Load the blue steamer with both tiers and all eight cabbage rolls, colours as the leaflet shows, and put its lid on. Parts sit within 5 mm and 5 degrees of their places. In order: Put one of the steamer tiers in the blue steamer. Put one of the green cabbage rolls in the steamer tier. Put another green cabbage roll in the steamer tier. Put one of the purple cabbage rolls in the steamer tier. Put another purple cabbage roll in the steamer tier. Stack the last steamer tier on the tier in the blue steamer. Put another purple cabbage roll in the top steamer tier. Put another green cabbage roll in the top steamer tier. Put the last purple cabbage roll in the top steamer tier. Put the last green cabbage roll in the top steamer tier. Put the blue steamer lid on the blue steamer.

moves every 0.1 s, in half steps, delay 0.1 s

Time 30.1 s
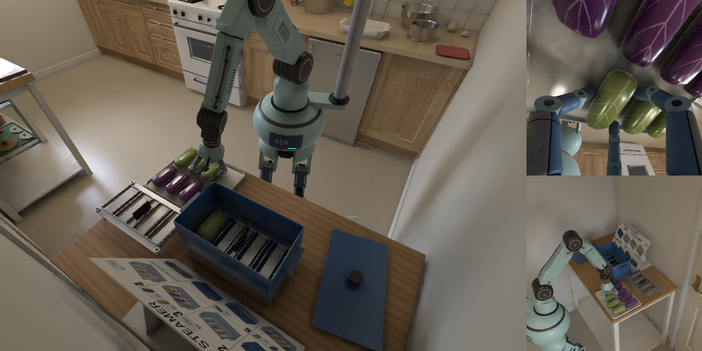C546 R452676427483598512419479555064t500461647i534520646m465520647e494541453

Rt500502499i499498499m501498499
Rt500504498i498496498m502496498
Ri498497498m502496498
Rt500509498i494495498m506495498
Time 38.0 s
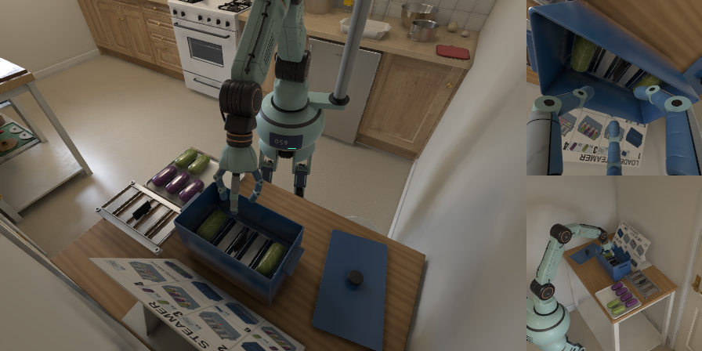C546 R483630356491592461584486448066t500459647i536521647m464520647e514533453

R424500582507504507500
R422504579511504504500
R423512577520504500500
R427526574527502495500
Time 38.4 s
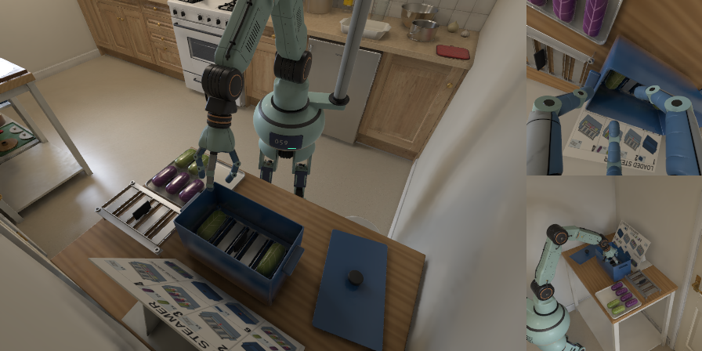C546 R466630374484592463584493446067t500459647i536521647m464520647e511528463

R433548567530502491500
R438568560530502489500
R448582549526502491500
R456588543524502492500
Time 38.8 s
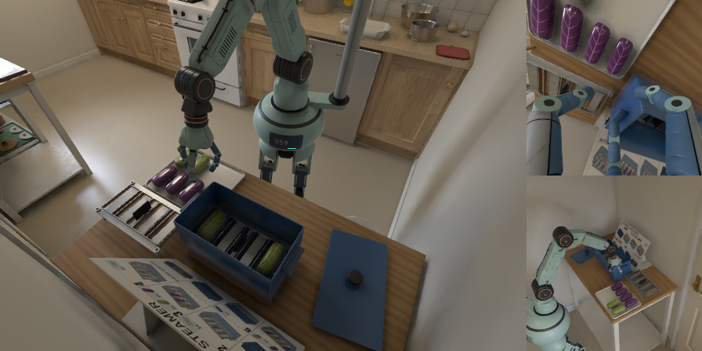C546 R451640390490598483583499444067t500459647i536521647m464521647e502533459

R463586538520500491500
R468576533516500493500
R475556526511500496500
R485538518509500498500
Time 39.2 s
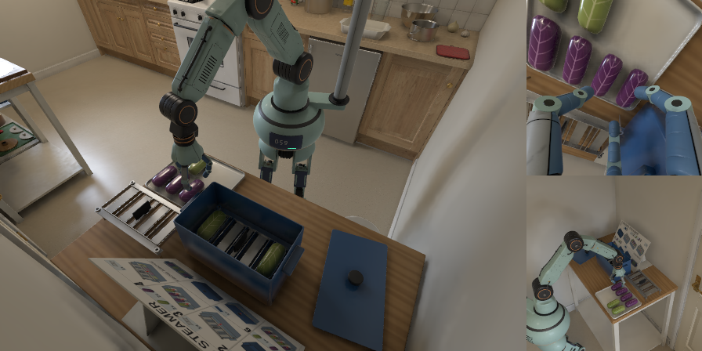C546 R443658399497600498583501444067t500459647i536521647m464521647e491543452

R492520509
hold
hold
hold
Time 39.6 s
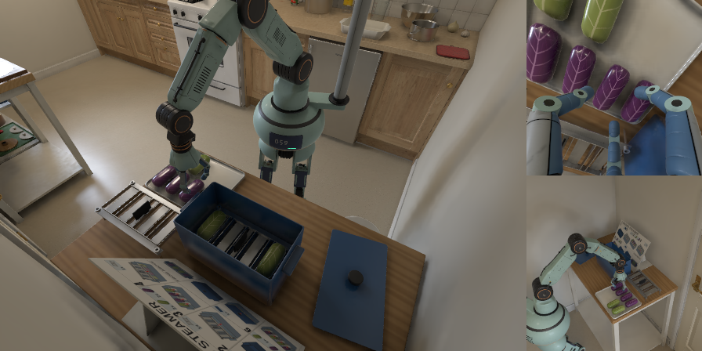C546 R441663401498600501583502444067t500459647i536521647m464521647e488546450

R498512498500502500500
R496528497
R496540497500502500500
R498544500
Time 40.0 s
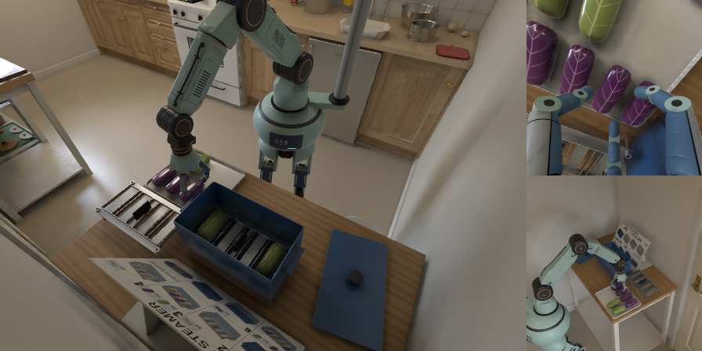C546 R440667401498600502582502443067t500459647i536521647m464521647e487548448

R500536500
R502528500
R500520500
R500516500
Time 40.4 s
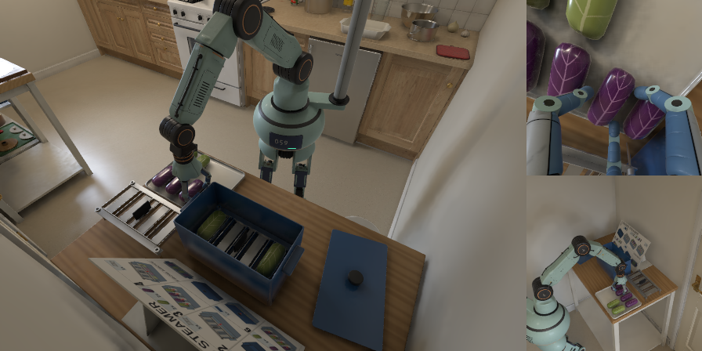C546 R440674401498600502582502442067t500459647i536521647m464521647e485552446

R500510500
hold
hold
Rt500506500i495497500m505497500
Rt500512500i490494500m511494500
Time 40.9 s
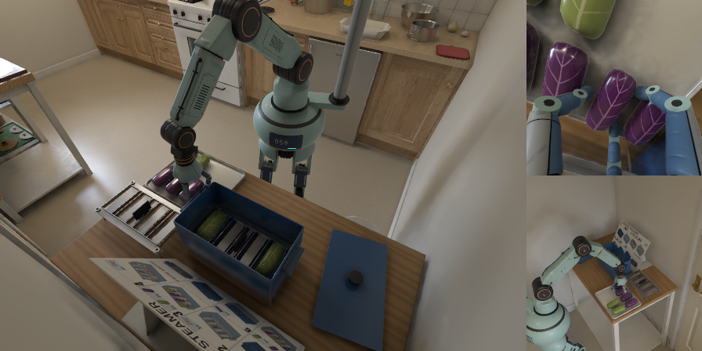C546 R440676401498600501582502442067t500459647i536521647m464521647e484553445

Rt500512500i490494500m511494500
Rt500501500i499499500m501499500
Rt500504498i498497498m501497498
R500500500t500504498m501496498
